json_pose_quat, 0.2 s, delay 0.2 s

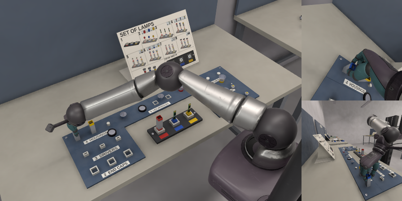R 701 343 50, 0 0 -100, 99 -17 0, 5, tips 15 33 124, 15 63 125, 6 43 72, -10 40 64, -21 39 57. Camera -89 574 962, 55 -46 -70, -67 -75 -3
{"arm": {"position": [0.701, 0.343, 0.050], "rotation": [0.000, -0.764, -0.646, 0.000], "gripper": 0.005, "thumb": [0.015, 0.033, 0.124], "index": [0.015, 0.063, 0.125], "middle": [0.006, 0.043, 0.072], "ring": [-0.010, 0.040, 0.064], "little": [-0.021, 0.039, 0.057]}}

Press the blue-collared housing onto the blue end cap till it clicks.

{"arm": {"position": [0.701, 0.342, 0.064], "gripper": 0.000, "thumb": [0.018, 0.060, 0.114], "index": [0.020, 0.038, 0.115], "middle": [0.006, 0.044, 0.068], "ring": [-0.010, 0.040, 0.059], "little": [-0.020, 0.040, 0.054]}}
